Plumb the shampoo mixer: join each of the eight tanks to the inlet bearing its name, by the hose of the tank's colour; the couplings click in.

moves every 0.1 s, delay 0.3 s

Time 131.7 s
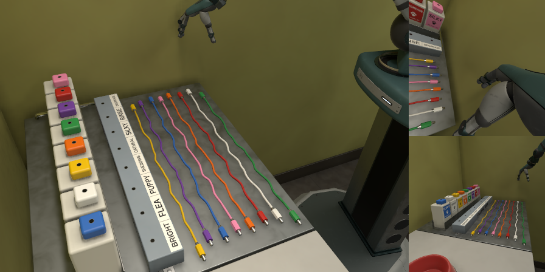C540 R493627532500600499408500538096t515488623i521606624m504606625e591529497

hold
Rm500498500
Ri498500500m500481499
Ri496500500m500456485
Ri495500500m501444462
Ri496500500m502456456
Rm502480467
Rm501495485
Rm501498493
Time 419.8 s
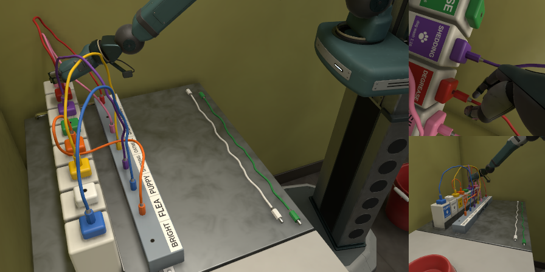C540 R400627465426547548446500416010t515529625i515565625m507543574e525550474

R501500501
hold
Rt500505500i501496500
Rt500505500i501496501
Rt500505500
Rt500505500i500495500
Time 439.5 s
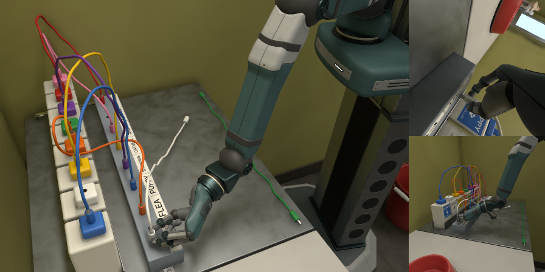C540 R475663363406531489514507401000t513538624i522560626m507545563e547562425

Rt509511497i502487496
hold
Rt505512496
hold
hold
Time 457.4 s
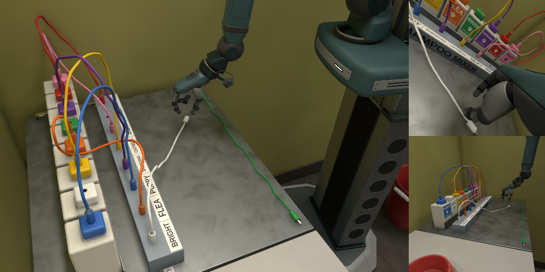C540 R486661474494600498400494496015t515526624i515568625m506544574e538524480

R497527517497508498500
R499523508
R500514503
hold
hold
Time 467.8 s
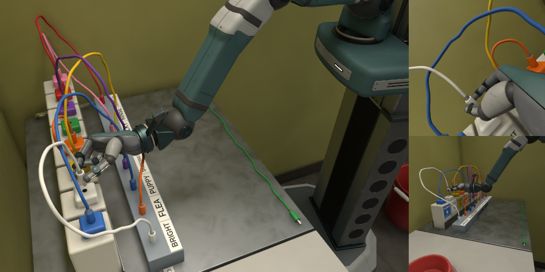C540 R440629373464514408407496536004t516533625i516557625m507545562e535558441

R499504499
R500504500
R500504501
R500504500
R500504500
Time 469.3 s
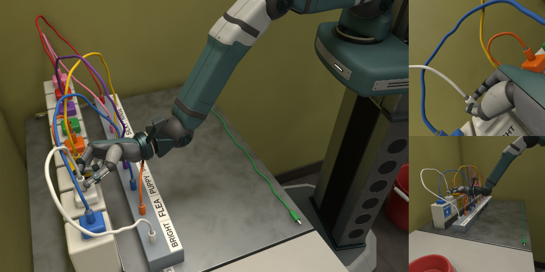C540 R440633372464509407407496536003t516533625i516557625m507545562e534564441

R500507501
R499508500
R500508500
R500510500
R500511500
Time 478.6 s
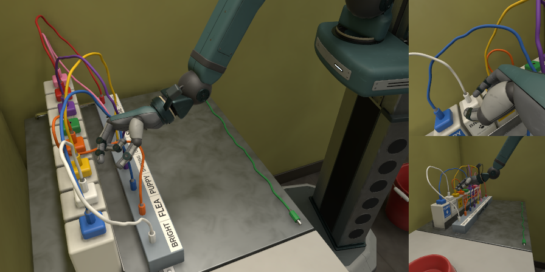C540 R456627381473547416405500530015t515526624i515568626m506543573e543535446

R546510533504499501500
R542509537508499501500
R534508542512499502500
R526507545516498503500
R518507545519498503500
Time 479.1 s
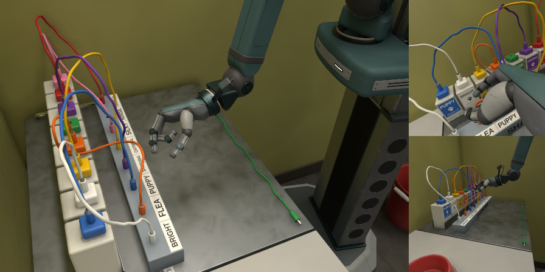C540 R481631394475549416404499528015t515526624i515568625m506543574e548526448

R513506544520498503500
R511505543520497502500
R510505543520497502500
R510505544520497501500
R510506546520497500500
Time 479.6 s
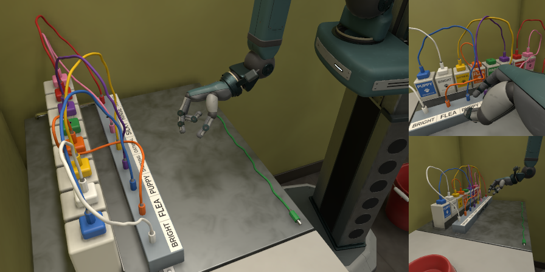C540 R493635418474568432404487524015t515526624i515568625m506543574e550519457

R509505547520497499500
R509506547520497499500
R509506547520496498500
R508507547520496497500
R506508547520496496500
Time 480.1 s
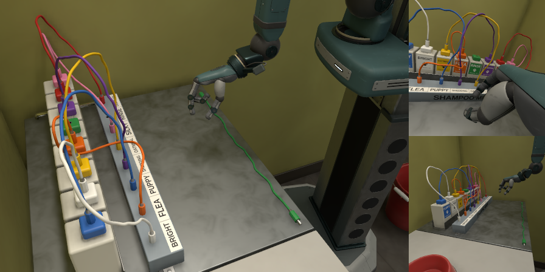C540 R498638441475587458403478512015t515526624i515568625m506543574e552513467

R504510548519496496500
R501512547519495495500
R498514547519494494500
R496515546518493493500
R496515547517493492500
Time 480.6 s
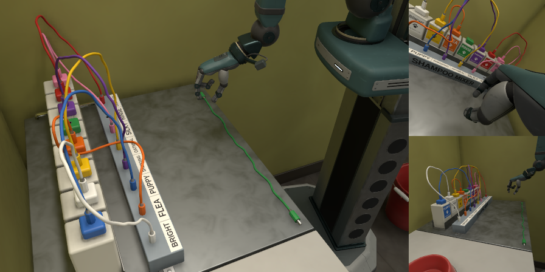C540 R502642466481598489402481498015t515526624i515568625m506543574e553510478

R496516547517492491500
R496516548516491491500
R496516549515491491500
R496516549514490490500
R496518549514489489500
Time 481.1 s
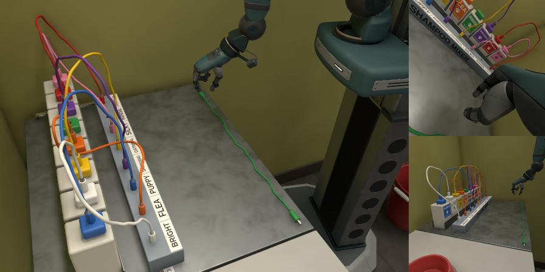C540 R501650490493598518402496482015t515526624i515568625m506543574e550512488

R496521548512489490500
R497527541510490491500
R499532531507492493500
R500530518
R500524507
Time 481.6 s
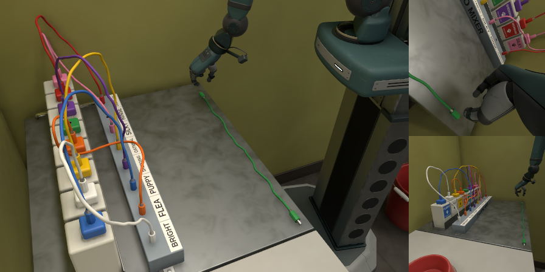C540 R499659514504591542408520466015t515526624i515568625m506543574e544519500

R500514502
R501505500500500500500
R500500500
hold
hold
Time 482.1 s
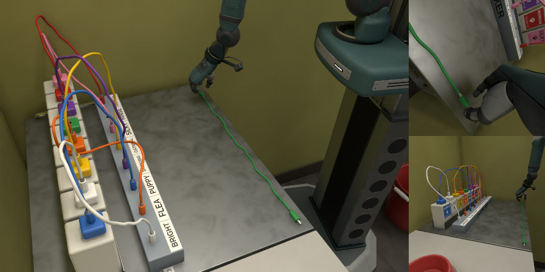C540 R498672523507588548412528461015t515526624i515568625m506543574e537531506

hold
hold
R500500499
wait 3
R500504500
R500508500
R499512500
R499513500
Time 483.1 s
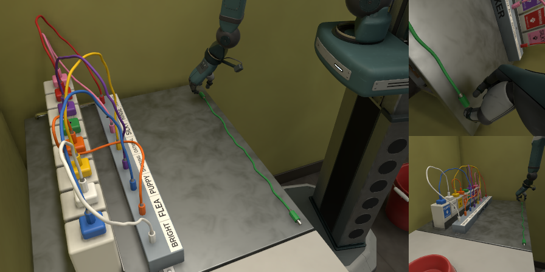C540 R498672523507588548412528461015t515526624i515568625m506543574e537531506

R500511500
R500508500
hold
hold
hold
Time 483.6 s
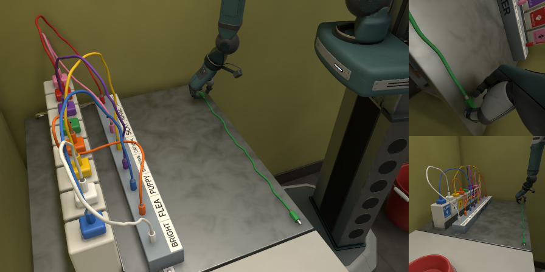C540 R498678523507588548412528461014t515526624i515567625m506543574e534535507

Rt500505500i500497501
hold
R501503501i500496500
Rt501504500i501494500
Rt500504500i501494500
Rt500504500
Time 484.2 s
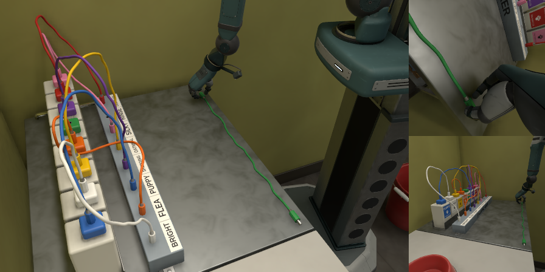C540 R498678523506588548412527461009t515530624i515564626m506543574e534536507

R502502501t500502500i500497500
Rt501503499i501497499m500500499
Rt501504498i501495498m500500497
Rt501506498i501494498
Rm500500497
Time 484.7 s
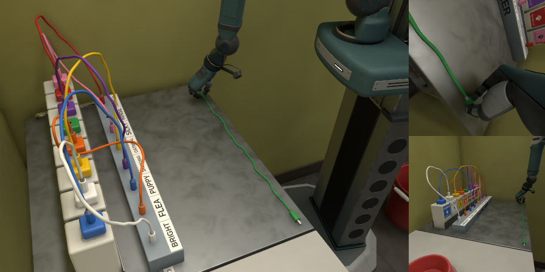C540 R498678523506588548412527461003t515533625i516558626m506543574e534536507

Rm500500497
R502502500501500502500m500500497
R504504500503499507500
R505505500505498511500m500500497
R506506500506498513500
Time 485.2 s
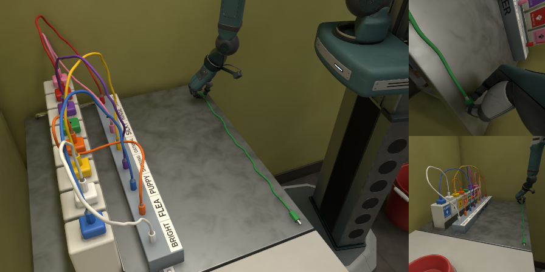C540 R498678523506588548412527461002t515533624i516557625m506544570e534536507

R506508501506498513500
R506509501506499512500
R506510501505499512500
R506511501505500512500
R505510501504500509500
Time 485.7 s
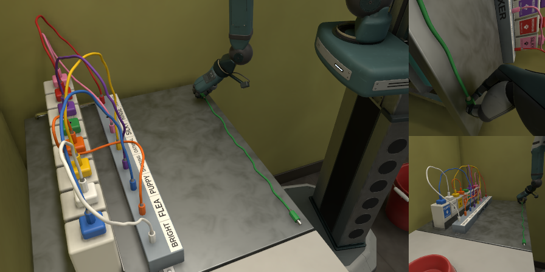C540 R499679523487582555409512460002t514533624i516558625m507544567e532541508

hold
R502506502
R502500502
R502494502
R501489501
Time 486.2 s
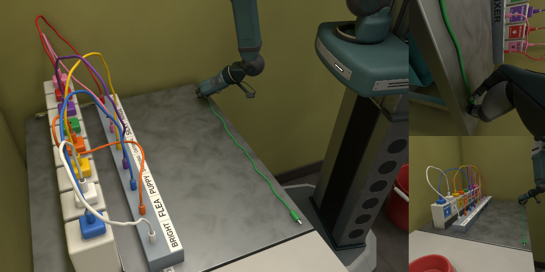C540 R500680523473575560408499460003t514533624i516559626m507544567e528550509

R501488500500500500500t500504500i501494499
hold
Rt500505499m500500501
Ri501495498
hold
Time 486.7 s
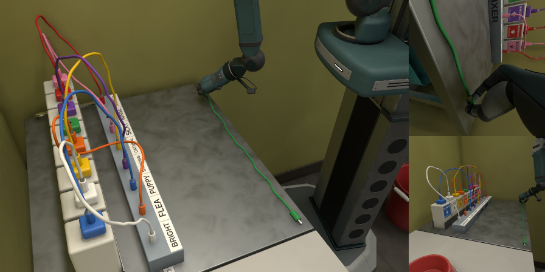C540 R500676523474576560408500460004t515532624i516558626m507544567e530546509

R500496500t500509497i501492497
R499490500t501513496i502488496m500500498
R497484498498501501500t501513496m500500497
R494480495495503502500i502487496
R490480491491505503500m500501497
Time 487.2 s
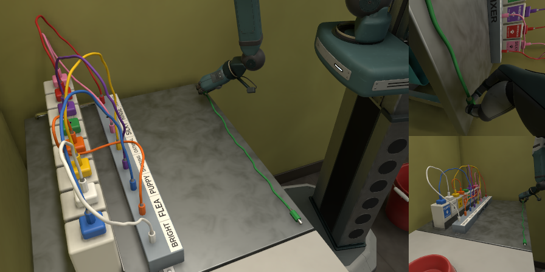C540 R500675523474576560408500460003t514533624i516558626m507544568e530545509

R487484488488507505500
R485488485486508506500
R483491484485508506500
R482492483484508506500
R482493483484508506500
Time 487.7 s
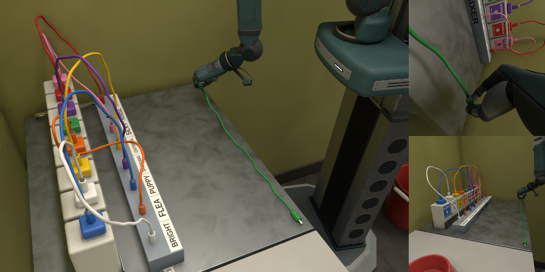C540 R496666519474582551406490468003t514533624i516557626m507545564e534536506

R483493483484508506500
R483493484483508506500
R483493483483508505500
R483494483483508505500
R483493484483508505500
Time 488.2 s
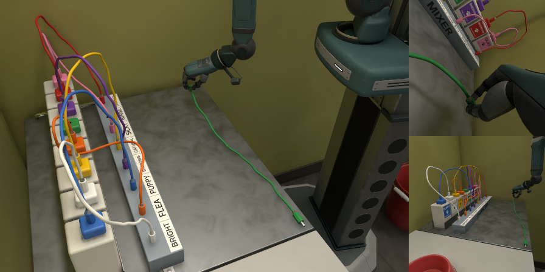C540 R487663510471591531404474487003t514533624i516557626m507545563e534533500

R484494484483508505500
R484493484483508505500
R484494484483508505500
R483494484483508504500
R483494484483507504500
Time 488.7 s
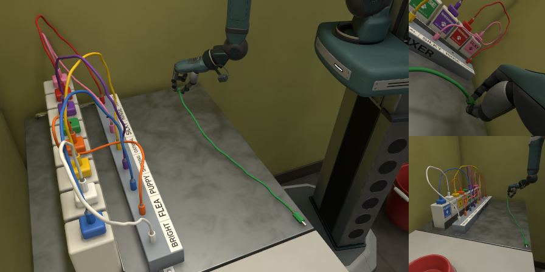C540 R478659501466594507407466511003t514533624i516557626m507545563e534532496

R484494483483507504500
R484494483483507504500
R484495484483507503500
R484495484482507503500t504513496m500500499
R483495485482507503500
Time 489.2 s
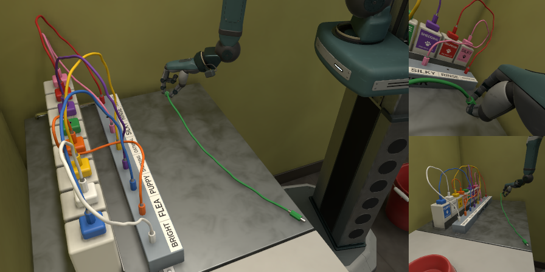C540 R470656492459590484412466534003t513533624i516557626m507545563e533532492

R482495485482507503500
R478496486482507503500
R472497487482507503500
R465499490483507503500
R457501492483507502500
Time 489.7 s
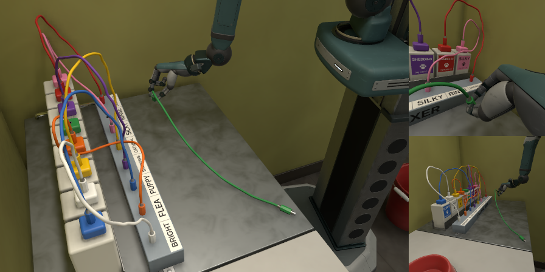C540 R461653483452580464419476554003t514533624i516557626m507545563e532534488

R452503495484507502500t504516495i502486494
R451504498486507502500t504518494i503483493
R455507500488506501500t504521493i503481492
R463509501490505501500t504523491i503479491
R474512502493503501500t505526490i503477489
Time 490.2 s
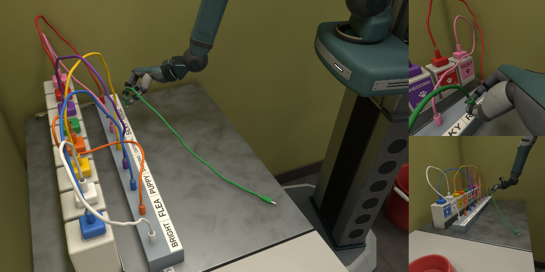C540 R440653477443565449428492569003t514533624i516557626m507545563e528542486

R486514502497502501500t505526489i503475488
R495512502t507525490
Rt508519493i501482492
Rt508512497i501489496
Ri501489496
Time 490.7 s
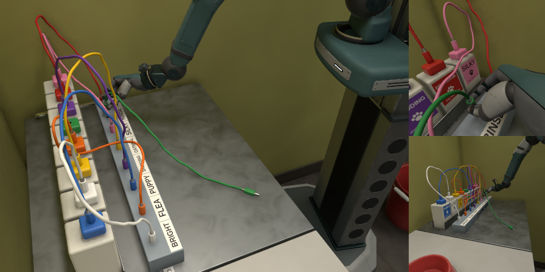C540 R425659477439557445433500574001t511534624i518557626m507545562e523555485

hold
hold
hold
hold
hold
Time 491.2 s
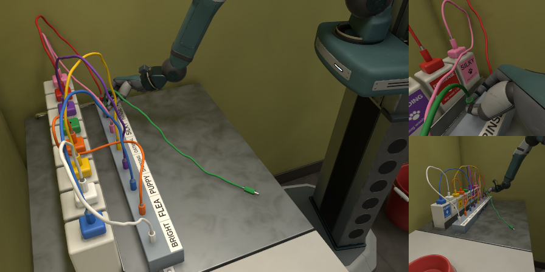C540 R425659477439557445433500574003t516533625i517557626m507545562e523556485

hold
hold
R501503502t502514495i501489496
R501505503
R501506502
R501504501
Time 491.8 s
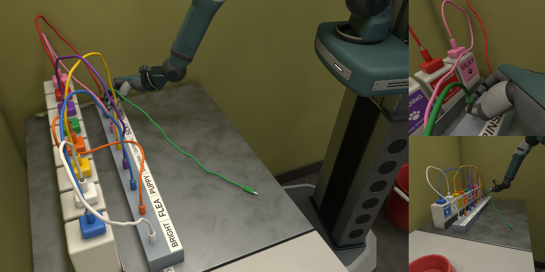C540 R425659477439557445433500574003t516533625i517557626m507545562e523556486

R501504500
R500504500
R500505500
R500504500
R500503500
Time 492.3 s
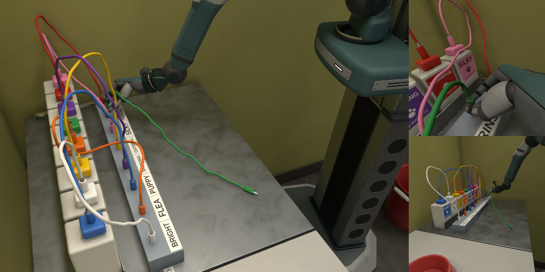C540 R426662478439557445433500574003t515533624i516558626m507545562e522558486

Rt501515495i502486495
R500502500t501518494i503483494
Rt502520493i504481492
Rt502523492i504478491
Rt502525490i503476489
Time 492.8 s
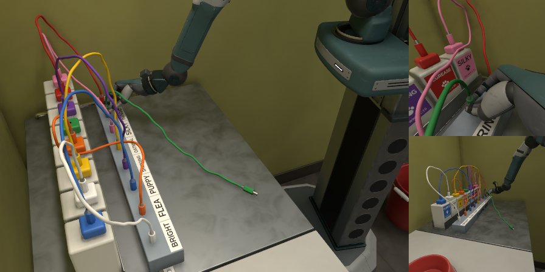C540 R426663478439557445433499574003t516534624i516558626m507545562e522560486

Rt502526489i502475488
hold
hold
hold
hold
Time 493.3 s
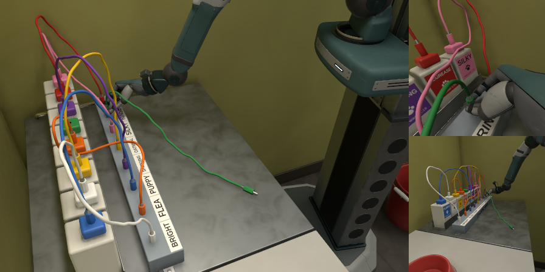C540 R426663478439557445433500574002t515534624i517557626m507545562e522560486

hold
R498500499503498495500
R496499499506496492500
R497500499506497494500
R499504500t502519493i503481492
R500506500t502521492i504480491
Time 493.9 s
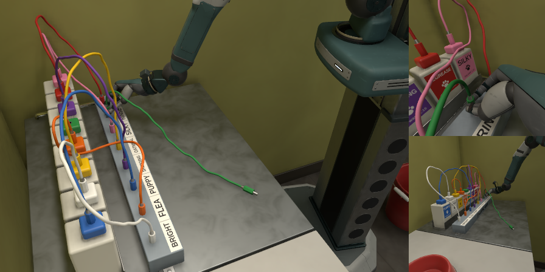C540 R425663478440559446433500574002t515534624i516557625m507545562e522559486

R500508500500500499500t502523491i504477490
R500510500t502526490i505475489
R500510500t500526489
R499510501
R500511500
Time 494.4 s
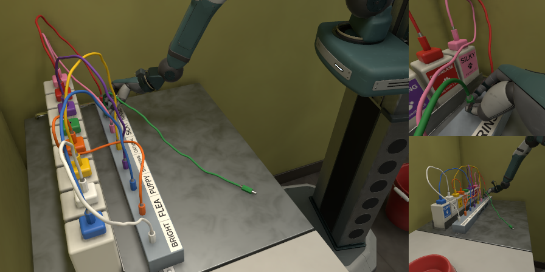C540 R425664477445564447430500572002t517534624i519557626m507545562e522558486

R501511500
Rt501525490i505474488
R501505500
R501500500
R500499500
